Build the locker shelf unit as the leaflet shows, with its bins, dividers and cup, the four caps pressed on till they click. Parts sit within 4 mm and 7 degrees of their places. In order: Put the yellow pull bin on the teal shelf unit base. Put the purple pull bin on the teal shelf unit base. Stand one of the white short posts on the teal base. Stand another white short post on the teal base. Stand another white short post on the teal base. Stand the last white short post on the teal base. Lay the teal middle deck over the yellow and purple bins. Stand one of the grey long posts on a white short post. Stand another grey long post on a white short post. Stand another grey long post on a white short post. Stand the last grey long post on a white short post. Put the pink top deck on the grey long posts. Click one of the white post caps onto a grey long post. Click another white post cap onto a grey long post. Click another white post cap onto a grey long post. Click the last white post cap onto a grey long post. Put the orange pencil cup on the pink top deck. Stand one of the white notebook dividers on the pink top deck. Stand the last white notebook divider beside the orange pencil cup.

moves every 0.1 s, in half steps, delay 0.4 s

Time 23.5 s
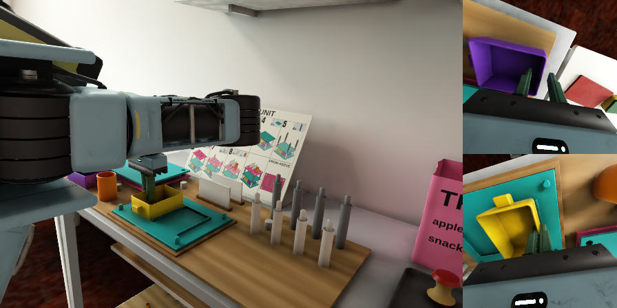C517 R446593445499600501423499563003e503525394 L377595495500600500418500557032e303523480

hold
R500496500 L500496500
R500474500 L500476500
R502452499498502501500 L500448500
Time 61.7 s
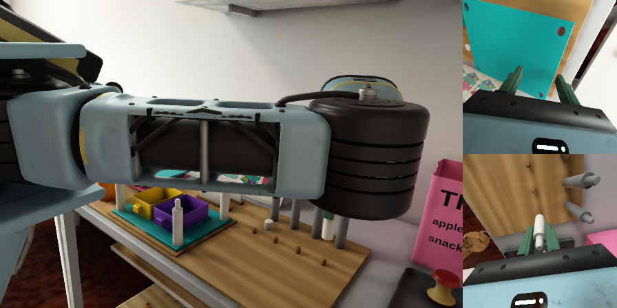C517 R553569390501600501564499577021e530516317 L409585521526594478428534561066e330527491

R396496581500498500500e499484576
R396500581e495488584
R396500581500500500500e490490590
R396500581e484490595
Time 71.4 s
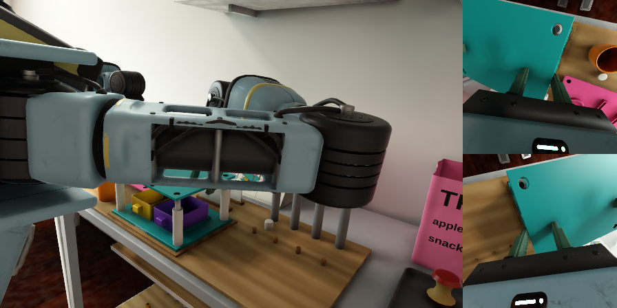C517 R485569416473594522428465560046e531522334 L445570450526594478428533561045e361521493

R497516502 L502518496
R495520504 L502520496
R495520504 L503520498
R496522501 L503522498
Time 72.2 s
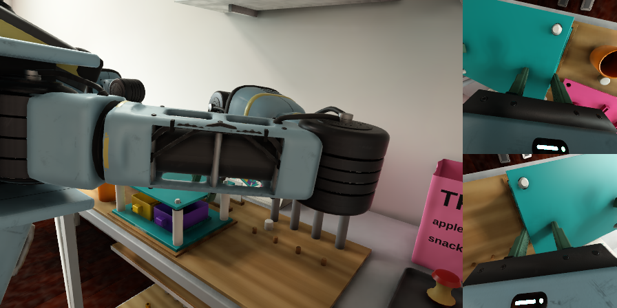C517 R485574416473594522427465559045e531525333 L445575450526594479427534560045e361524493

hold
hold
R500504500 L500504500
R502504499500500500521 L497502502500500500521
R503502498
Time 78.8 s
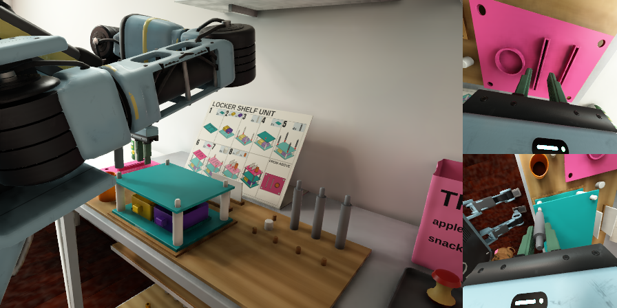C517 R432548434498600500563501577021e499496394 L428588505499600500423499564032e353523494

R495522506
R497524502
R500528500
R500530500
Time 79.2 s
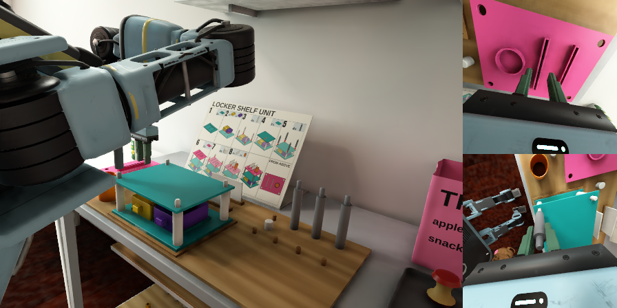C517 R432549434498600500563501578021e499496394 L428588505499600501423499564032e353523494

R500520500
R500508500
hold
L500500500
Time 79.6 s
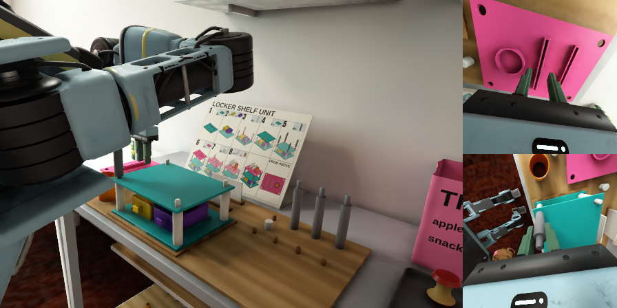C517 R431554435498600500563501578021e498499395 L428588505499600501423499564032e353523494

R500506500500500500525
hold
hold
hold
R500496500
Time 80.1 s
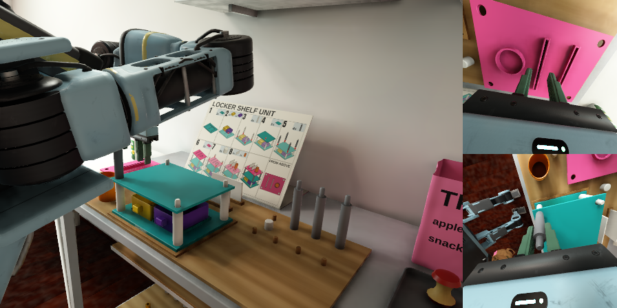C517 R431556435498600500563501578021e498500396 L428588505499600500423499564032e353523494

R500474500
R502446499
R502426499
R507420500498500501497
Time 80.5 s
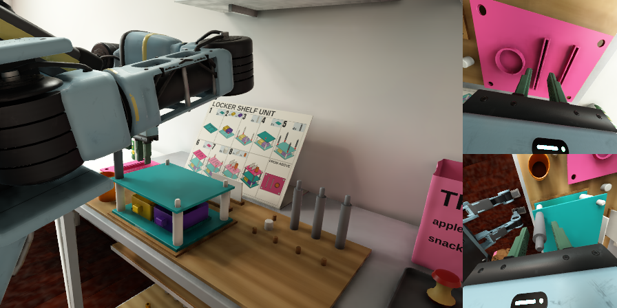C517 R431556435498600500563501578046e498501396 L428588505499600500423499564032e353523494

R536432498498500501497
R569450495
R600470493
R616486491e560504437
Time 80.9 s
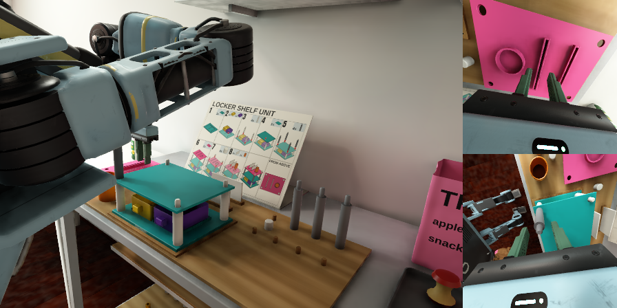C517 R432544435498600500563501578046e498496394 L428588505499600501423499564032e353523494

R623496490
R624498492499500498500
R624500492
R624502492
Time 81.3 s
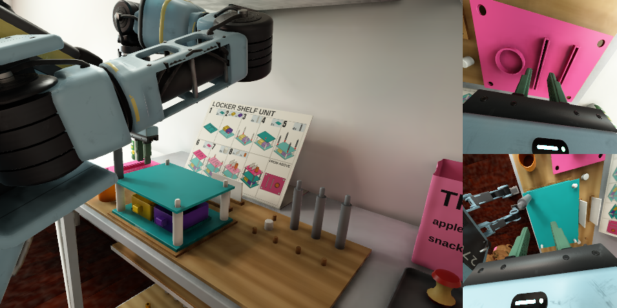C517 R448535434497600500563501577043e505493386 L428588505499600500423499564032e353523494

R623502490e532498436
R623500490e524488439
R623498490e520496450
R623500490
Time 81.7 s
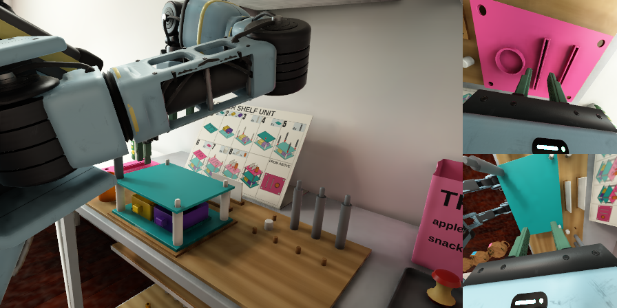C517 R475535432498600500563501577043e517496372 L428588505499600501423499564032e353523494

R624500492
R623502490
R621506491
R618518491500500497500
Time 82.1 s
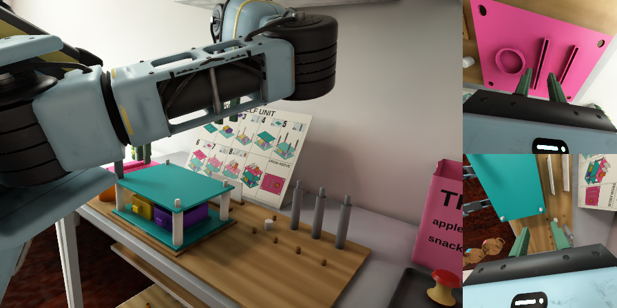C517 R498535430498600500563501577043e523496359 L428588505499600501423499564032e353523494

R604546492
R586576495
R558600497
R529608498
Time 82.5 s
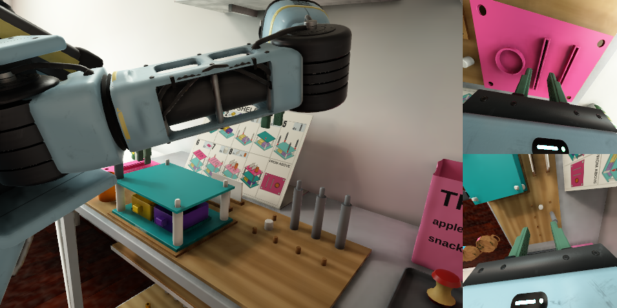C517 R528536428499600500563501577043e526499354 L428588505499600501423499564032e353523494

R508592501e506532491
R501564502e503522490
R498532501502500499500e502510496
Re501506494
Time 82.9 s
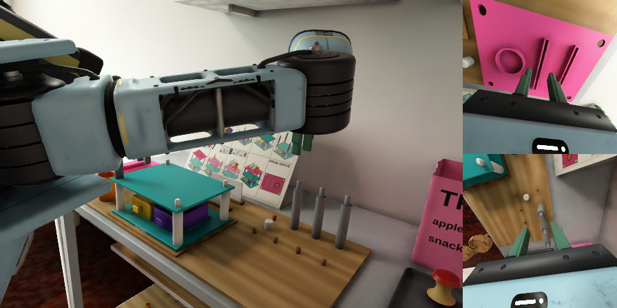C517 R543551427499600499563501577043e527507353 L428588505499600501423499564032e353523494

R500498500502500499500
hold
R500504500
R498526501
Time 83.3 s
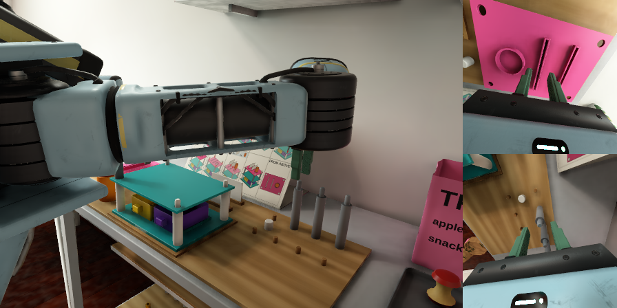C517 R544566427500600500563500578043e528512352 L428588505499600501423499564032e353523494

R500552500
R500568500
R500566500499500498500
R500550500
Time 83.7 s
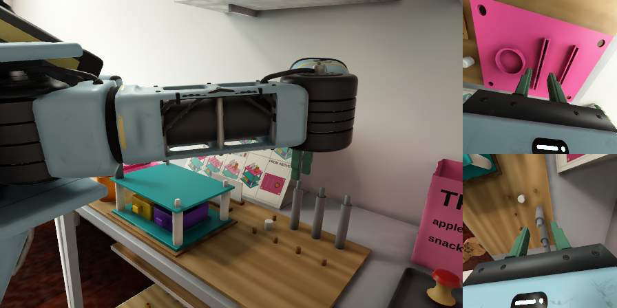C517 R544566427500600500563500577043e529512351 L428588505499600501423499564032e353523494

R500532500500500500469
hold
R500504500
R500500500
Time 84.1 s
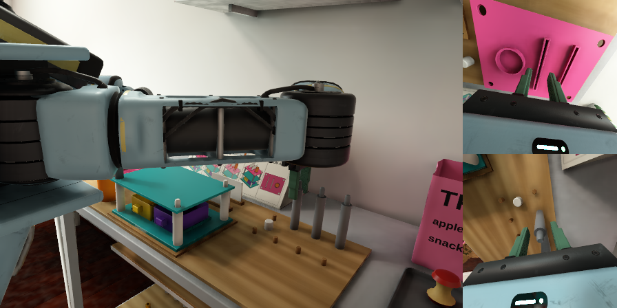C517 R544580427500600499563500578043e529518351 L428588505499600500423499564032e353523494

R500496500
R500476500
R500450500
R500426500
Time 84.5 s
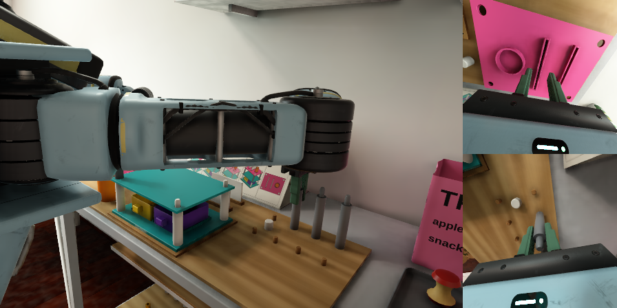C517 R544583427500600500563500577021e529520352 L428588505499600501423499564032e353523494

R496412501
R473414510
R445428524e492462519
R416448538498500501500e487468530
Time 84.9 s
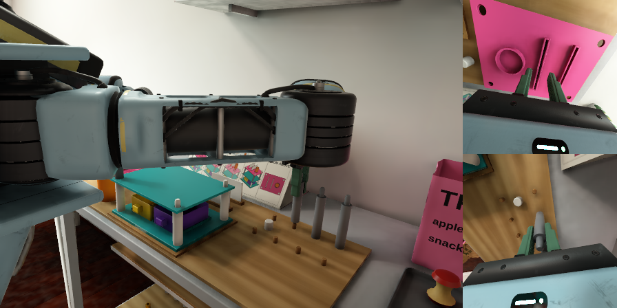C517 R544576426500600500563500577021e529518351 L428588505499600500423499564032e353523494

R396466545e484478539
R387482550e482488549
R384488552e477488555
R383490551
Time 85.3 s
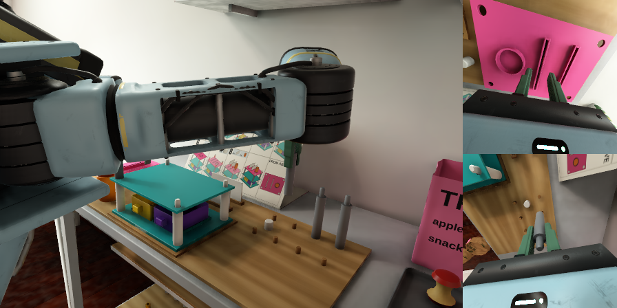C517 R537558430500600500563500577021e528510353 L428588505499600500423499564032e353523494

R384486552
R384494549
R384488549501498502500
R384488549
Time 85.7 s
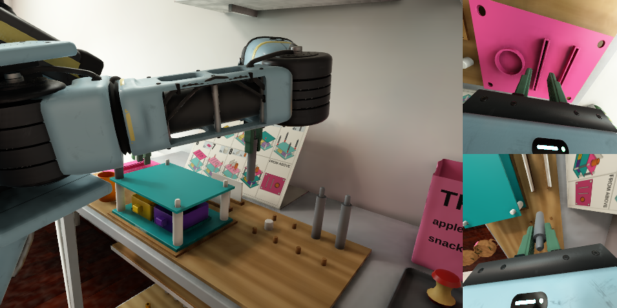C517 R512554441500600499563501577021e524507364 L428588505499600501423499564032e353523494

R384488549501500502500
R384488549e435484569
R392490546e433482561
R413492538
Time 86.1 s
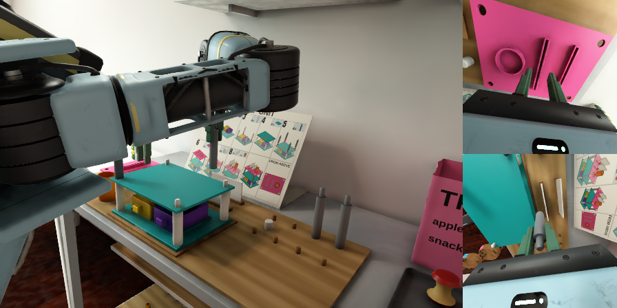C517 R487552451499600499563501578021e516504378 L428588505499600500423499564032e353522494

R439492526
R470498513
hold
R500500500
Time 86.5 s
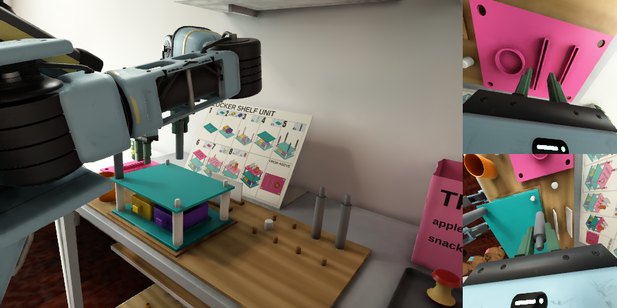C517 R463550462498600499563501578021e502501393 L428588505499600500423499564032e353523494

hold
hold
R496506505
R492514509
